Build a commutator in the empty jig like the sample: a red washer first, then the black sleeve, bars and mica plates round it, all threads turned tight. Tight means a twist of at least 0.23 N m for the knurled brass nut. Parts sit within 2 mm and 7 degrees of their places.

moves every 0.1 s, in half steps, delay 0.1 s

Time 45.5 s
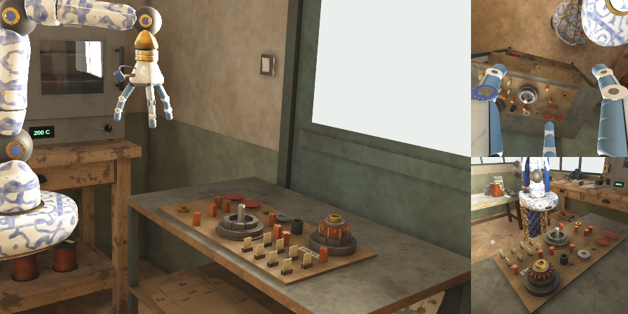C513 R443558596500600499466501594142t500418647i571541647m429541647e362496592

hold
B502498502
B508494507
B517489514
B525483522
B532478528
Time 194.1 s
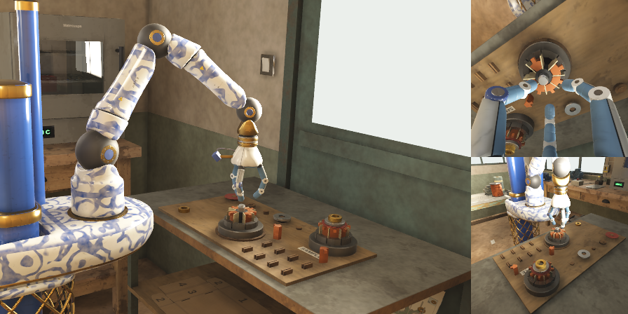C513 R518617620500600500538500592047t500469646i527516647m473516646e452511619

R599546451500496500500
R568552464
R533546483
R511530494499500497500
R503514499
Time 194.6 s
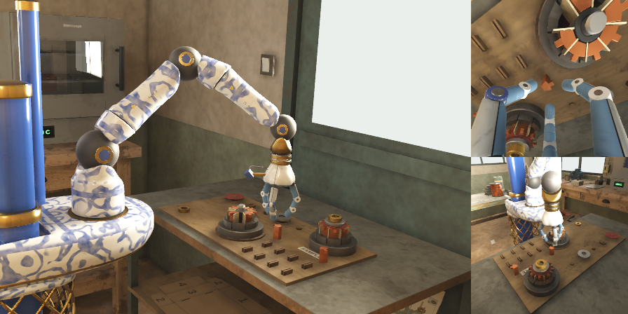C513 R536628611499600499536501593047t500469646i527516647m473516646e467523618

hold
hold
R500508500i499499500
R500516500t500504500i496498500m503498500
R500522500
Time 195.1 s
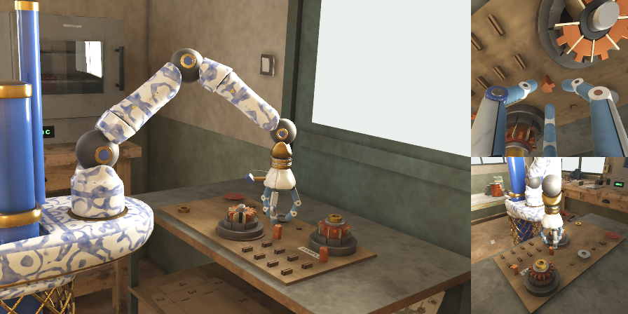C513 R536630611500600499536501593046t500469646i527515647m473516646e468524618

R500522500t500504500i496498500
R500518500t500504500i496497500m503498500
R500512500t500504500i496497500
Rt500504500i496497500m503498500
Rt500504500i496498500m503498500
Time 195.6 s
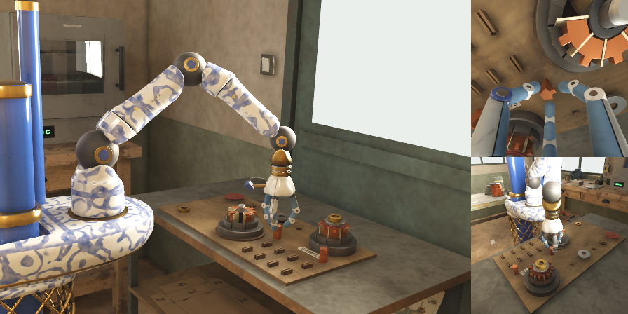C513 R536635611500600499536501593034t500476646i521512647m477514646e469526619

Rt500504500i496498500
Rt500504500i496498500m503498500
R500500500t500504500i496498500m503498500
Rt500504500i496498500
Rt500499500i498499500m503498501
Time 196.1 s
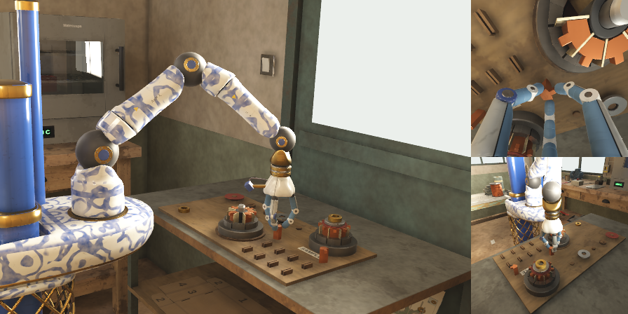C513 R536635611500600499536501593023t500481647i515509647m481511646e469526619

Ri500500499m503498501
Rm504498500
Rt500506498i493496497m505497497
Rt500509497i489494495m508495495
Ri491494496m507496496
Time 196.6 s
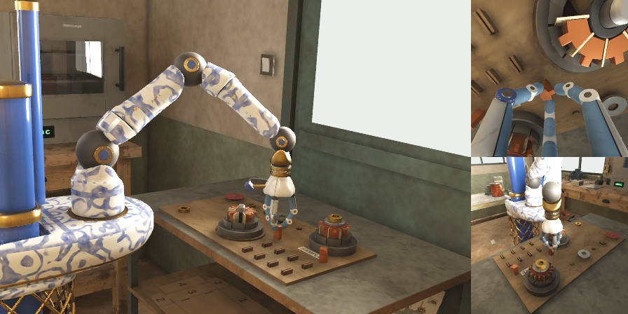C513 R536635611500600499536501593019t500481646i513508646m484509646e469526619

Rt500508497i491494495m509495495
Rt500509496i489493494m510494494
hold
Rm510494495
hold
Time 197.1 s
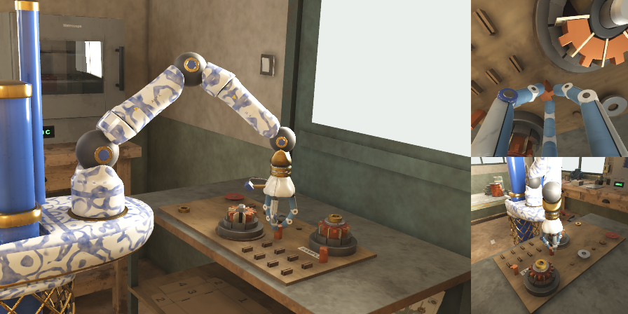C513 R536635611500600499536501593018t500482646i512508646m484509646e469526619

R500496500
R500480500500498500500
R497458501500494500500
R488430504500484500500
R476410508500472500500t500510496
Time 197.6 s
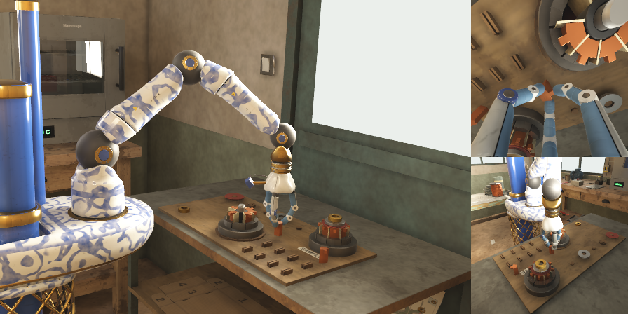C513 R536629611500600499533501594018t500482646i512508646m484509646e466521617

R450406512500460500500t500511495i487492493m512493494
R424416519500452500500t500512495i485491492m514493493e417434480
R399440527499446502500t500513494i485490491m515492492
R385466530499444502500
R387496531499450502500
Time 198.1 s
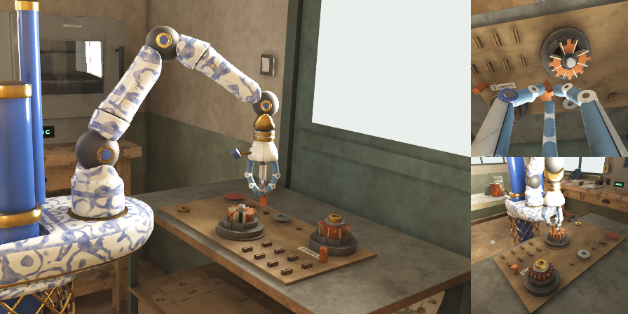C513 R517609616501600499493501600017t500483646i512508646m484509646e444504610

R397520528499458502500
R427546521499470502500
R461562512499482502500
R485560505499490502500
R496544500
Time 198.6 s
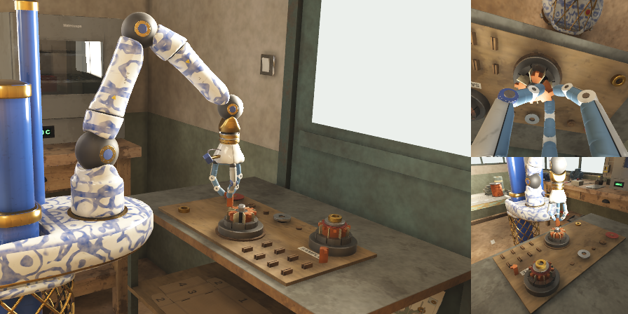C513 R498618621500600499464501593017t500483646i512508646m484509646e439502609

R498522499
hold
hold
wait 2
Rt499513494i485490491m514493493
R503500499497498501500
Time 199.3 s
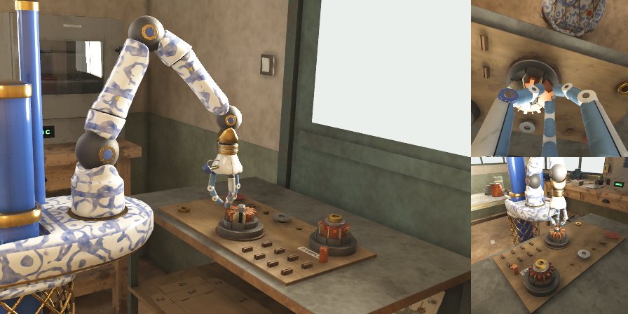C513 R498623621500600499463501593017t500483646i512508646m484509646e440503610

R507502498
R512502498497498501500
R512502498
R510502497
R509500499
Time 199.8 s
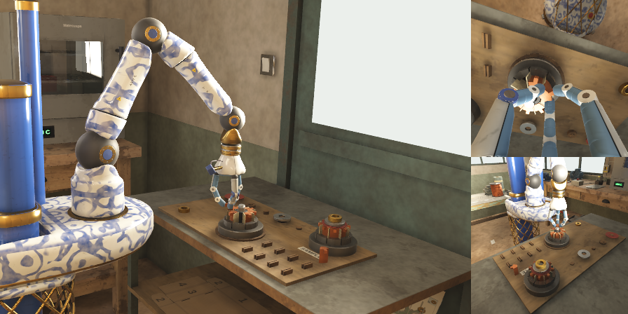C513 R500623621499600497462502593017t500483646i512508646m484510646e443504612

R507500498
R504502500
R502506501
R500506500
R500504500
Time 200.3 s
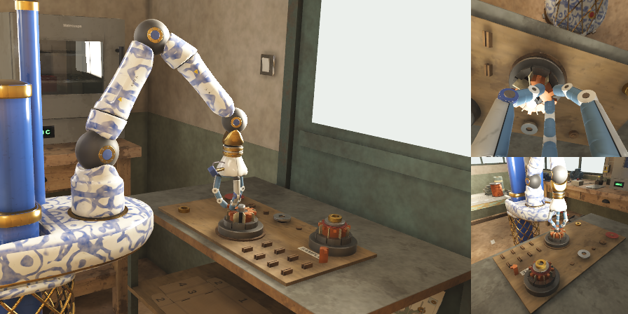C513 R501624621499600497462502593017t500483646i512508646m484510646e444505612

Rt499513493i484490490
hold
hold
R500500500t499506497i492495495m507496497
Rt500500501i500499500m500499500
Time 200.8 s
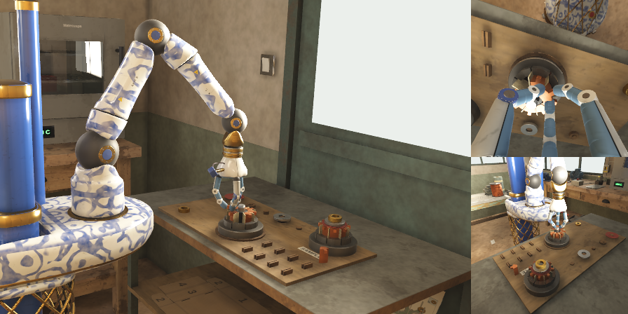C513 R501625621499600497462502593018t500483646i512508646m484510646e444505613

Rt500499500i501500500m499500500
Rt500499500i501501500m498501500
Rt500498500i501501500m498501500
Rt500498500i502501500m497502500
Rt500491500i509505500m491505500
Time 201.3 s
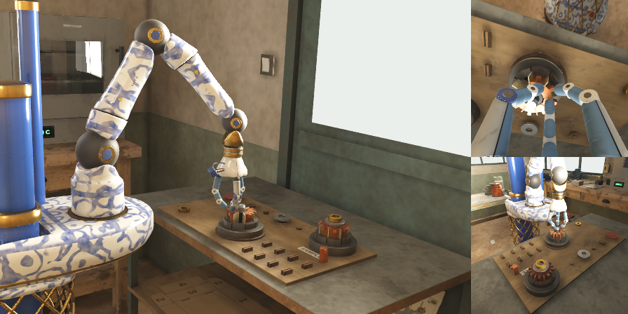C513 R501625621499600497462502593022t500481646i514510646m483510646e444505613

Rt500485499i512506500m486508500
Rt500487500m486508501
Rt500495500i507503500m489506500
Rt500501501m492504501
hold
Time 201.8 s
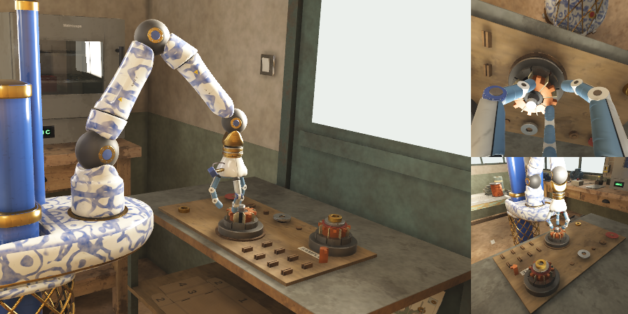C513 R501625621499600497462502593052t500467646i527516646m467519646e444505612

Rt500501500m498501501
hold
Rm501500501
Rm502499501
Rm502499501
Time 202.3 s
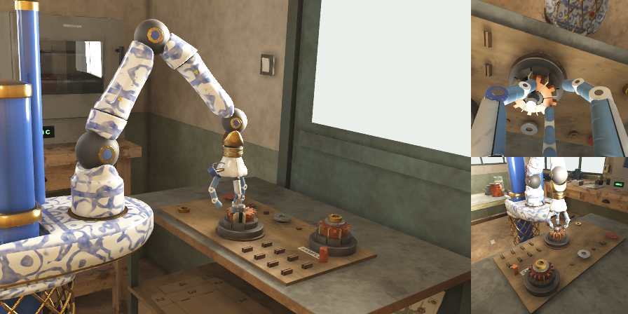C513 R501624621500600498462502593051t500468647i527516646m468519646e444505612

Rm502499501
R501490498m502498501
R501470498m503498500
R514458486500502500500m503498500
R538458468m503498499
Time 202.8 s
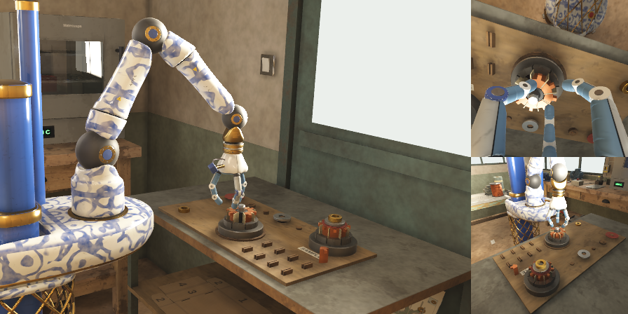C513 R502619620500600498463502593049t500468646i527516646m470517647e442503610

R569474445500504500500e531514497
R593492427500508500500
R604508416500510500500
R608516411500510500500
R608518411501510498500
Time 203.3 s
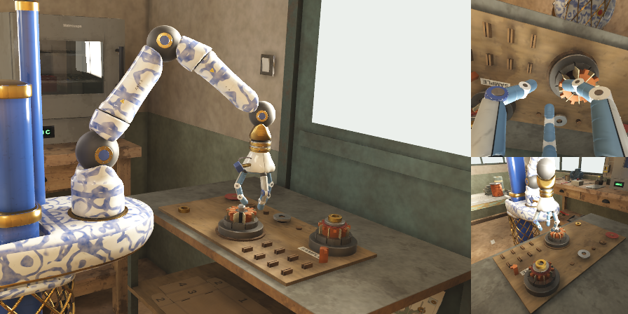C513 R525618601498600498469502595048t500468646i527516646m472516646e458511608

R607518413501512498500
R608518411501512498500
R610520412501510496500e584580460
R601522417501508496500
R592524425501506498500
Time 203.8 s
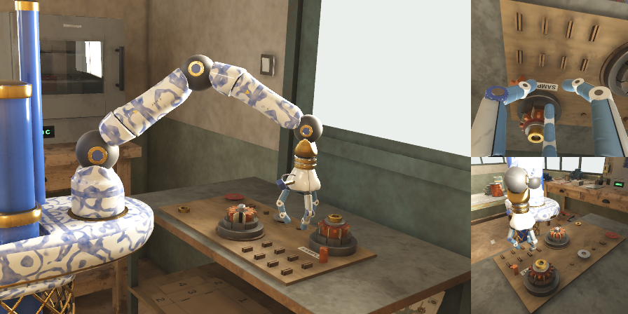C513 R553623578498600499478500597048t500468646i527516646m472516646e481531598

R572528442501506498500
R544532466
R520526487
hold
hold
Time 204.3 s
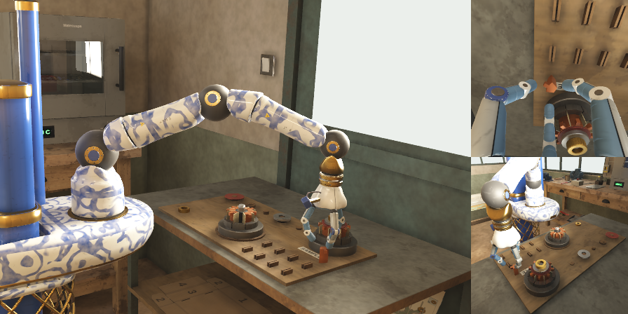C513 R564629570498600500480500598048t500468647i527516646m472516646e489545591

hold
R499508502t500503500i498499500m502499500
R501518503t500505500i496498500m504498500
R502524501m504498500
R500522500t500505500i496498500m504498500
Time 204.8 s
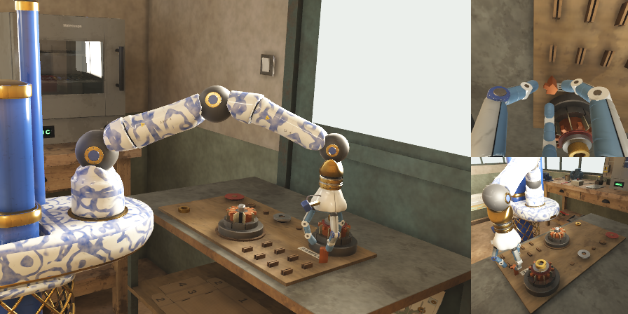C513 R564631570499600499480500598042t500472646i525515646m475514646e489545591

R500518500t500505500i497498500m504498500
R500512500t500505500i497498500m504498500
Rt500505500i497498500m504498500
Rt500505500i497498500m504498500
Rt500505500i497498500m504498500
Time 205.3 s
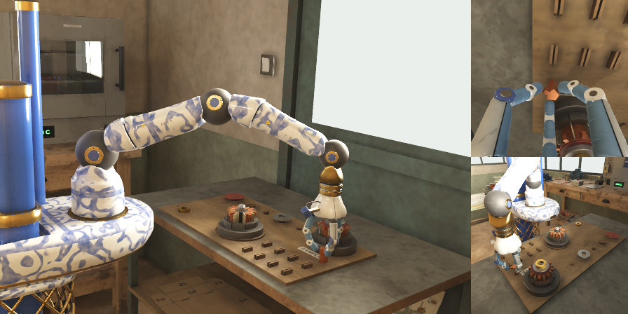C513 R564635570499600499480500598029t500479646i520512646m480511646e490547591

Rt500505500i496498500m504498500
Rt500505500i496498500m504498500
Rt500505500i496498500m504498500
Rt500501499i499499499m501499499
Rt500505497i493495496m507495496
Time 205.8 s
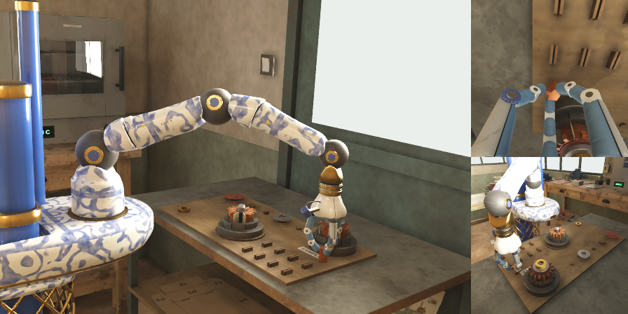C513 R564635570499600499480500598020t500485647i517510647m484510647e490547591

Rt500510494i487492492m513492492
Rt500513493i484491491m516490490
R499496502t500512494i485491492m516491491
R494480504m515491492
R486462507501502498500
